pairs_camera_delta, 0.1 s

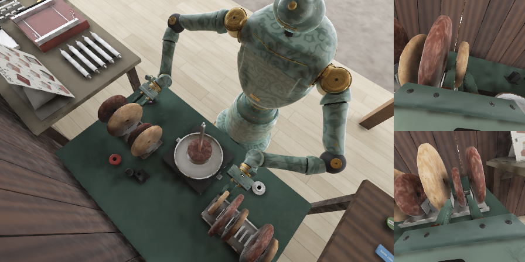R -320 -138 1097, -69 69 -22, -72 -63 28, 36. L 118 267 868, -68 70 -20, -73 -63 25, 18. Base. Camera 1018, 3 -43 -90

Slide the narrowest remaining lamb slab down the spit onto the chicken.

R: position x=+0 y=+0 z=+0 | L: position x=+3 y=-37 z=-41 rotation rx=+5.1 ry=-4.8 rz=+3.3 grip=-18 | base forward=+0 left=+0 turn_left=+0.0
